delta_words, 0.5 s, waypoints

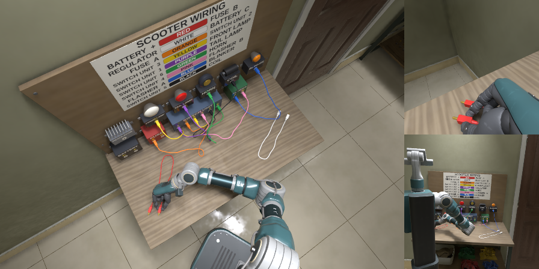R -185 1094 60, -16 70 -70, -98 0 21, 0, tips 16 36 124, 16 57 126, 6 44 66, -10 41 59, -21 40 53. Base. Camera 1127, 0 94 34, 100 0 0

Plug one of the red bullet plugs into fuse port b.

R up 16 cw 3t500513496i502486495m500501497r500501498l500501498 B500499500
